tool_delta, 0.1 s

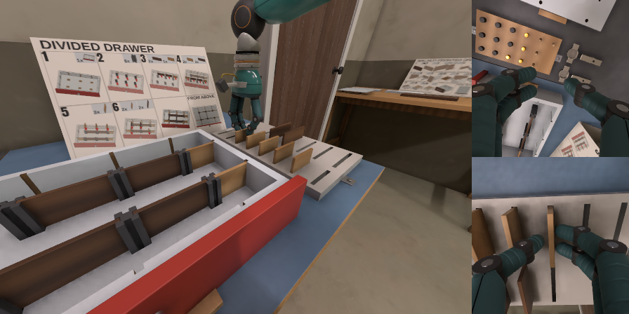R 27 153 422, 0 100 -1, -63 1 77, 12, tips 0 -15 145, 12 14 146, -12 14 147. L -460 -46 -29, 1 100 0, -81 0 58, 31, tips 0 25 145, 12 -23 147, -12 -23 147. Base. Head -30 30. Camera 188, 0 50 87, 100 0 0

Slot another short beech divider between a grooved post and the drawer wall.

R500500505500500500493t500504500i500496500m500495500 L500500500500500500501t500501500i500499500m500499500 B500500500 E500500
